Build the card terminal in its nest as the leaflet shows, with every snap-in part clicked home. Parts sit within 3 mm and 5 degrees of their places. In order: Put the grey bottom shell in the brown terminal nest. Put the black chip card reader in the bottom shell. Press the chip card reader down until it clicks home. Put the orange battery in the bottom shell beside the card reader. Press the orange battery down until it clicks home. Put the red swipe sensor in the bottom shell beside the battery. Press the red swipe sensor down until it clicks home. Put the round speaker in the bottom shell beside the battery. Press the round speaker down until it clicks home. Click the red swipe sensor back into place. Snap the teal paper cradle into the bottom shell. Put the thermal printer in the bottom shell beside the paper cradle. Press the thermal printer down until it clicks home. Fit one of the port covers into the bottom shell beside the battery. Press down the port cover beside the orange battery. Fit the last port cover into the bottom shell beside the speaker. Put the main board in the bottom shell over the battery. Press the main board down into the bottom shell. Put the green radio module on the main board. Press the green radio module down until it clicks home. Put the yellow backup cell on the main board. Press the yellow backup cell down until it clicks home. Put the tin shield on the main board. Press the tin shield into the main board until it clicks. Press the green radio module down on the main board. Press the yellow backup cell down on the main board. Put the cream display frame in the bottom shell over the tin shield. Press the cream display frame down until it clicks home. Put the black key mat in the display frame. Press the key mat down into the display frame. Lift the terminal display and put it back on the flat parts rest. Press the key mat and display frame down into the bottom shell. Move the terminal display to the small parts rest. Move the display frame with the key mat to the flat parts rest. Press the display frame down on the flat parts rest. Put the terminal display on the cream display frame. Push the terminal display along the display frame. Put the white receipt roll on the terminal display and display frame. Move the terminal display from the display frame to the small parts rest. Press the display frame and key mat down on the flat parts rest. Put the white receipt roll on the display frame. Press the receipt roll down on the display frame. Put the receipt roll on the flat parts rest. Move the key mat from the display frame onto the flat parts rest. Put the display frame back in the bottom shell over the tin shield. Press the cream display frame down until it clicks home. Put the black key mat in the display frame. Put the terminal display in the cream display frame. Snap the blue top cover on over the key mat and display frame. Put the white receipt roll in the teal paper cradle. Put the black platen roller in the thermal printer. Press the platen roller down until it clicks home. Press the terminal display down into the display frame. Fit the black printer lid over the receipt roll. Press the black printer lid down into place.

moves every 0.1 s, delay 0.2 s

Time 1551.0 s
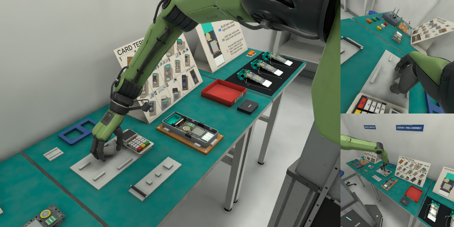C535 R455648409499600499432498427046t515516624i524577625m506577625r490540566e508540425

R501470499e496471500
R501472499e497474500
R501475500e499476500
R501479500e503480500
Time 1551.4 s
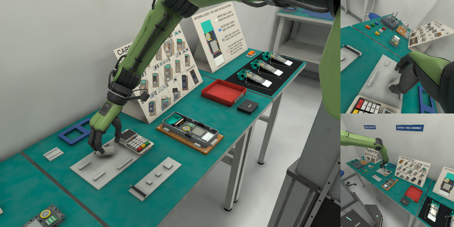C535 R455638409500600499432499426046t515516624i524577625m506577625r490540566e507530425

R501486500e504487500
hold
hold
hold
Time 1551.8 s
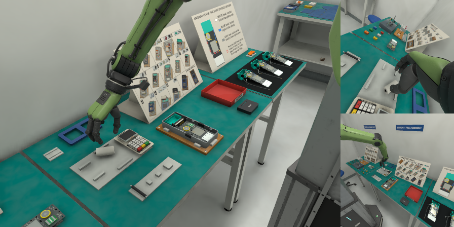C535 R455630409499600499432499427046t515516624i524577625m506577625r490540566e508522425

hold
hold
Rt505502501i500504500m500501500
Rt529515499i501519499m500513502r500499506
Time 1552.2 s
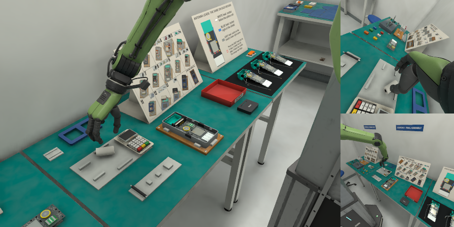C535 R455630409499600499432498427046t515516624i524577625m506577625r490540566e508522425

Rt549538486i502541491m500539500r499508533
Rt546557469i503552479m499559488r495550553
Rt518564457i502540477m498556476r494594530
Rt492551463i500520485m498534478r494593494
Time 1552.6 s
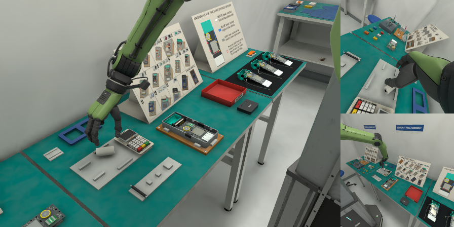C535 R455630409498600499432498427050t546532623i525600624m506595628r489539579e508522425

Rt486529478i500508492r496554476
Rt493509493i499500501m500503497r499516486
Rt498494506i494479517m499482513r500498501
Rt493479513i490445528m499429520r502451520
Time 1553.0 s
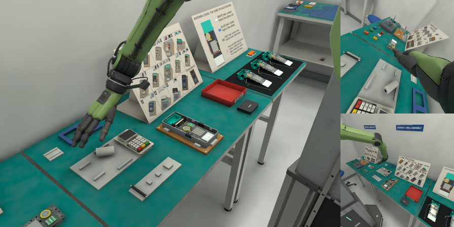C535 R455630409499600499432498427030t562600576i526640601m504651604r483641602e508522425

Rt483465512i493422520m501400487r505411499
Rt470457501i498434505m503421458r507412460
Rt471463494i500463497m502467458r506454446
Rt482478493i500487497
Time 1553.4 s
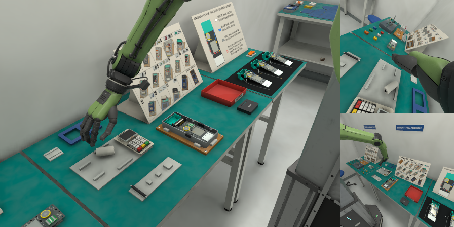C535 R455630409499600499432498427000t551582588i517587628m504577621r484587621e508522425

Rt492491497i500496499m500498493
Rt498498498i501497499m500500495
R502499503500499500500t498498499
R506496509499497499500
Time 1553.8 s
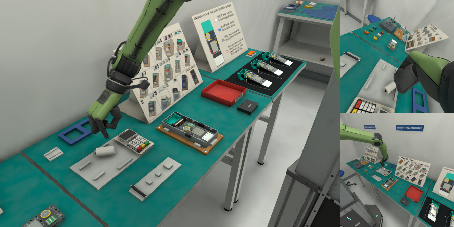C535 R455630409499600499432498427000t523546582i517550625m506543578r490541567e508522425

R510492518498494498500i500499500
R514487525497491497500
R517482530497489496500
R518478531496489496500
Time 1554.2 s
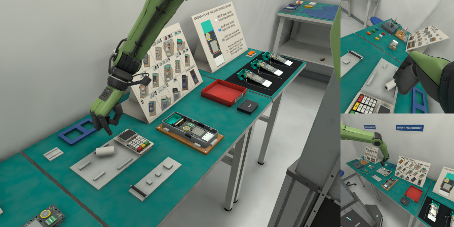C535 R457628413500600498435498424000t521544581i518548625m506544575r490541567e508521425

R516479527496490497500
R514482520497493497500
R510488512498495498500
hold
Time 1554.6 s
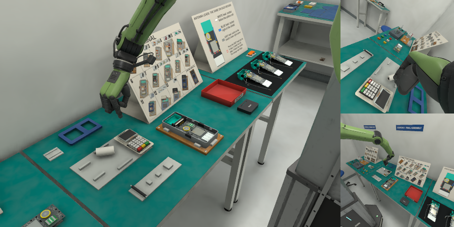C535 R464620425506600493447497415000t521544581i517547624m506544575r490541567e507518426

hold
hold
hold
R500502500
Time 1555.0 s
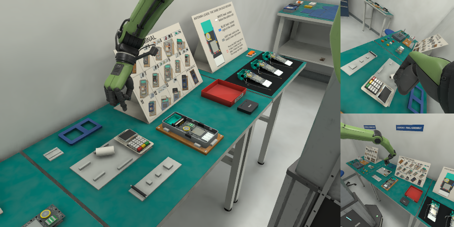C535 R466617428508599492451496413000t521544581i518547624m506544575r490541567e507517426

R500508500e500508500
R500516500e500516500
R500524500e501521500
R500529500e502524500
R500529500e502525500
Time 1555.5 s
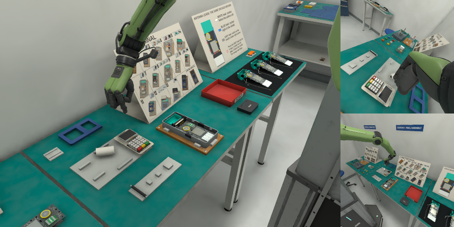C535 R466620428508599492451497413000t521544581i518547624m506544575r490541567e507520426

R499526500e501524500
R499521501e499522500
R499513501e497516499
hold
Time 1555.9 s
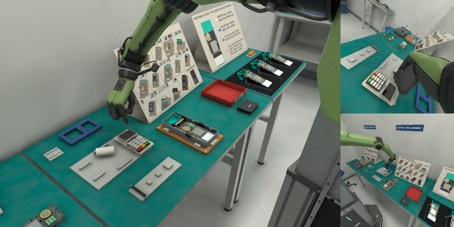C535 R466632428507599492450497413000t521544581i518547624m506544575r490541567e508531426

hold
hold
hold
hold
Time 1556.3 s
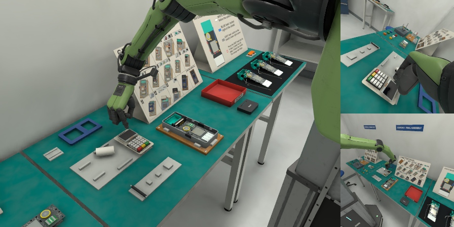C535 R466635429508599492451497413000t521544581i518547624m506544575r490541567e507535426

R501530499506512505500
R502554498511522509500
R503544497509518507500
R501517499504507503500
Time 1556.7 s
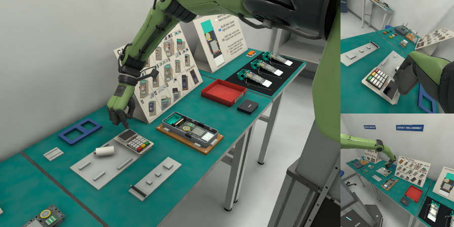C535 R466639428505600494446498416000t521544581i518547624m506544575r490541567e509537426

R502510503502502501500t500501500i499507503
R500511504i498508503
Ri498511505
R504508506i497515507
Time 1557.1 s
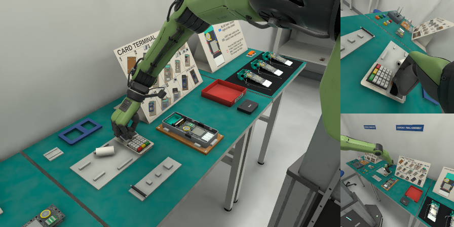C535 R466648426498600502434500425000t521543581i519536619m506544575r490541567e514542426

Ri496520509
hold
R502509504i496520508
R502507504499499500500i496522508
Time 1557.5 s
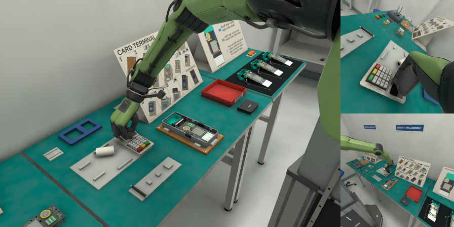C535 R466648427499600502434501425000t521542581i520535619m506544575r490541567e514542426

R503505505499498500500i496524508
R503504505i495526508
Ri495528508
R500506502i495529507
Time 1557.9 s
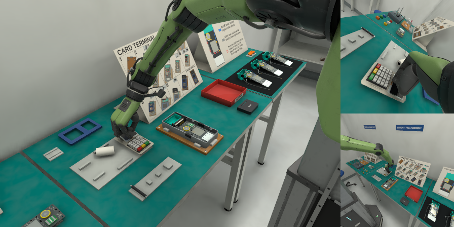C535 R466648427500600501435501424000t521543581i519537620m506544575r490541567e514542427

Ri495529506
Ri495530506
R499505501500499500500i495531506
R500503502500498500500i495532506
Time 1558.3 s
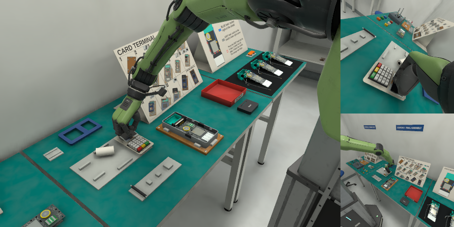C535 R467647428499600501435500424000t521543581i518541622m506544575r490541567e514542427

Ri495532506
Ri495531505
R499505500500500501500
Ri495529504
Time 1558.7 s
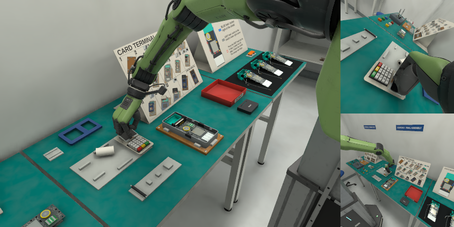C535 R468647428500600501437501422000t521544581i518546624m506544575r490541567e514541427

hold
hold
R499504501500499500500i496525503
R500502503i496523503
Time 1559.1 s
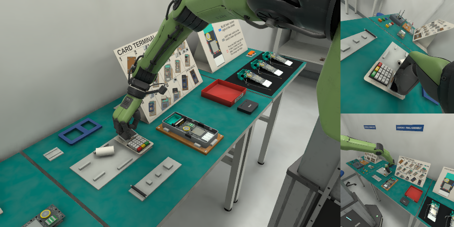C535 R468646429500600500437500422000t521544581i517551625m506544575r490541567e514541427

R500503502500499499500i496522502
R500503500i498512501
Ri499502500
Ri500499499
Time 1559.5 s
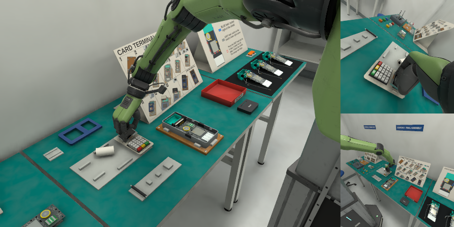C535 R467647429500600499439500421000t521544581i514569629m506544575r490541567e514541427

Ri500496499
R501500501i500495499
R502498502500499500500i500495499
R504498503i500495499
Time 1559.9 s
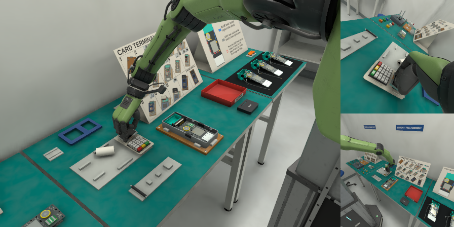C535 R467647429500600500439500421000t521544581i514566628m506544575r490541567e514541427

Ri500495499
R502499501i500497499
Ri500498499
Ri500499500
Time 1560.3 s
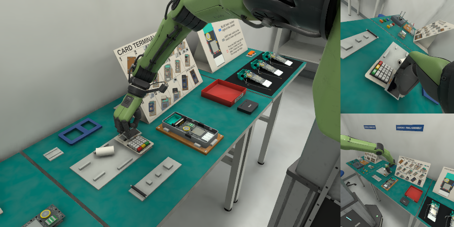C535 R468646430500600499439500421000t521544581i516555627m506544575r490541567e514541427

Ri500497499
Ri500497499
R500496500e499496500
R500488500i500499500e499488500
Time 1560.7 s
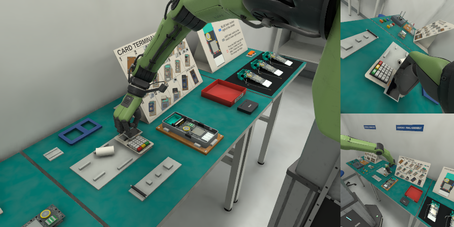C535 R468646430500600499439500421000t521544581i517550625m506544575r490541567e514541427

R500481499e500481500
R501479499e500479500
R501483499e500483500
R501491500
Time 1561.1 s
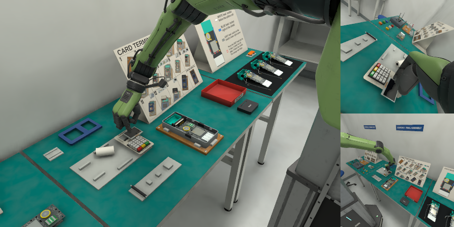C535 R468641430500600500439500421000t521544581i517548625m506544575r490541567e514536427

hold
R500500500
hold
hold
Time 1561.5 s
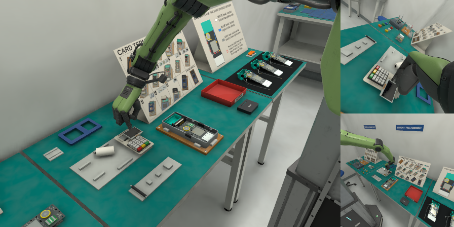C535 R468638430500600499439500421000t521544581i517548625m506544575r490541567e514532427

hold
hold
R500500500500500500500
hold
hold
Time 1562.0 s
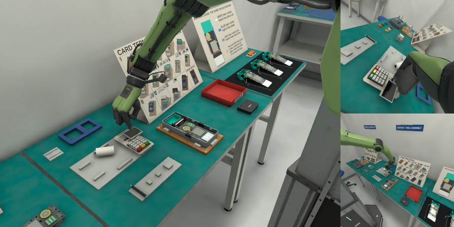C535 R468637430500600499439500420000t521544581i517548625m506544575r490541567e514532427

hold
Rt500501505i499506502m500499502
Rt498496522i500523504m500502517
Rt496475540i500541503m499522540
Rt495452536i504543500m499545544
Rt496450518i505535496m501553530
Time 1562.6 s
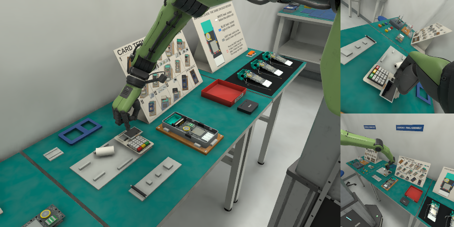C535 R468637430500600499439500421000t520543596i517561628m506544587r490541567e514532427

Rt498470503i504518497m501540510
Rt499488498i504511497m501521501
Rt500496499
Rt500503500i502499500m501499499
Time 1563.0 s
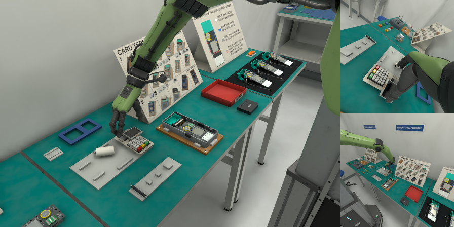C535 R468637430500600499439500421095t515491624i522601626m506601626r490541567e514532427

R501498505500501500500t500505501i500496501m501491499
R501497511500502500500t500505501i500493501m500489500
R501496515501503500500t500511500i500488500m500488500
R501496515501504500500t500512500i500489500m500489500
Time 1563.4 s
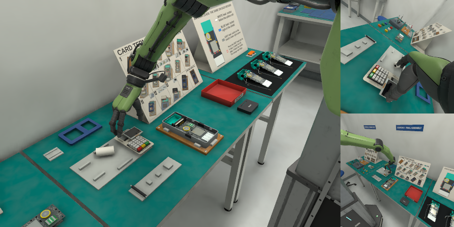C535 R468637432501600499439500421091t515493624i524601626m507599625r490541567e514532427

R501497510t500510500i500491500m500495500
Ri500497500m500496500
R500499501i500501500m500499500
Rt500509500i500498500m500495500r500500498
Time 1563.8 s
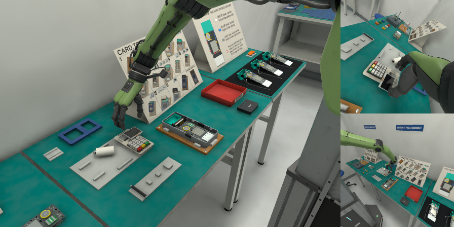C535 R469636437501600500436500423067t515506625i524588626m506588625r490541567e515533427

Rt500501500i500501500m500499500r500500499
R500504499t500511499i500494500m500494499r500500498e500504500
R500511499t500497500i500499500m500501500r500500501e500511500
R500519499t500496500e500519500
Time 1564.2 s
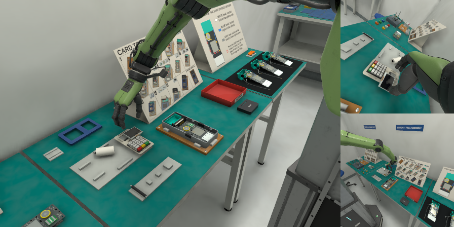C535 R469636437501600500436500423060t515511625i524587626m506585625r490541565e515533427

R500522500e500522500
R500518501e500520500
R500510501m500501500
hold
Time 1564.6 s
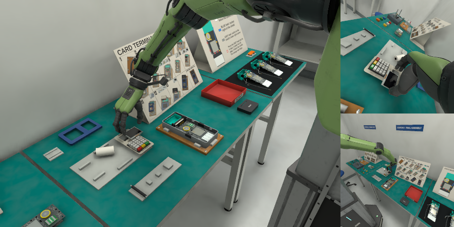C535 R469644436500600500436500423062t515509625i524586626m506585625r490541566e515539427

hold
hold
hold
hold
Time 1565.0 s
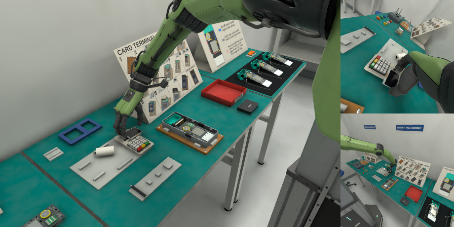C535 R469645437500600500435500424062t515508625i524586626m506586625r490541566e515542427

hold
R500501500e499503500
R500502500
R500503500e499504500
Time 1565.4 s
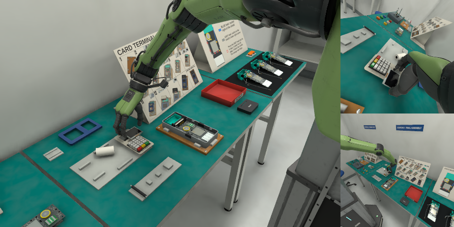C535 R469645437500600500435500424062t515508625i524586626m506586625r490541566e515542427

R500504500
R500505499
R500504500e499505500
R500504500
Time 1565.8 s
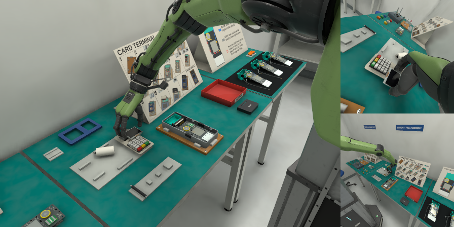C535 R469647437500600500436500424062t515508625i524586626m506586625r490541566e515543427

R500504500e499505500
R500503499
R500502500
R500501500
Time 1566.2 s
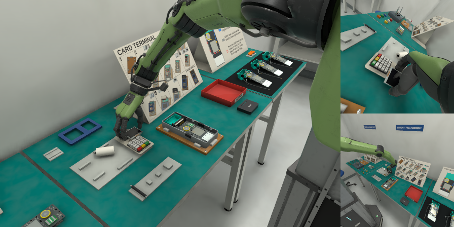C535 R469648437500600500436500424062t515508625i524586626m506586625r490541566e515545427

hold
R500500500
hold
hold
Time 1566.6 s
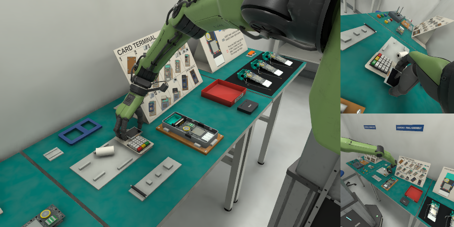C535 R469649437500600500436500423062t515508625i524586626m506586625r490541566e515546427

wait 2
Ri500501500m500499501
Rt500504500i500497500m500495501
Rm500495500
Rt500504500m500495500
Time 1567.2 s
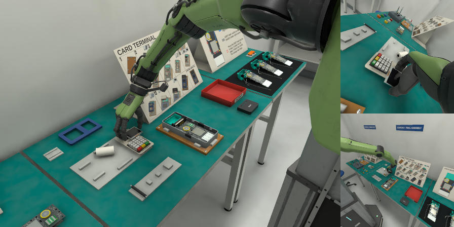C535 R469649437500600500436500423062t515508625i524586626m507586625r490541566e515546427

Rt500504500i500496500m500494500
Rm500496500
Rt500499500i500500499m500499500
Rt500504499i500499499m500498499r500500499
Rt500509499i500497500m500496499r500500497
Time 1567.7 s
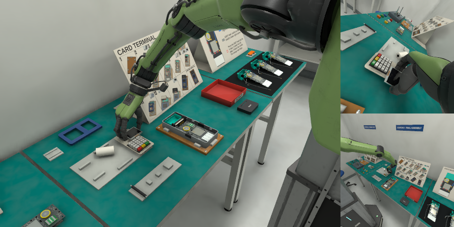C535 R468648437500600500436500423054t515513625i524581626m507582626r490541566e514546427

Rt501511499i500495500m500494499
Rr500500497
Rt501511499i499493499m499492499r500500497
hold
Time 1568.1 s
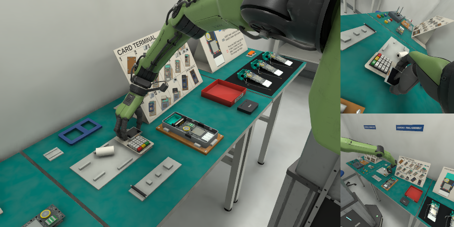C535 R468649437500600500436500423052t515514624i524581625m507582625r490541564e515546427

Rr500500497
Ri500494500m500493499
Rr499500497
hold
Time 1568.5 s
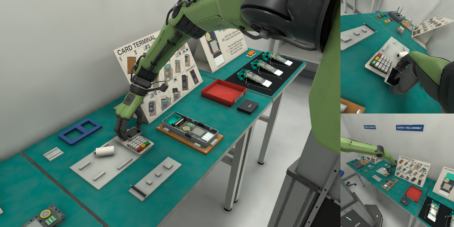C535 R469649437500600500436500423051t515514624i523580625m506581625r490541560e515546427

Rr500501498
hold
R500497500e501497500
R500491500r500501499e501490500
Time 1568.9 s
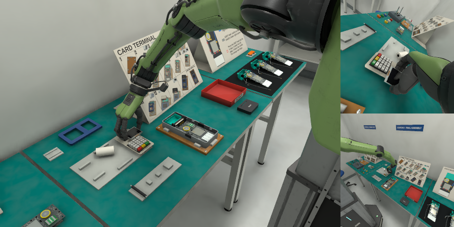C535 R469649437500600500436500423051t515514624i524581625m506581625r490541557e515546427

R501484499e500483500
R501481499e501480500
R501484499e500484500
R500492499
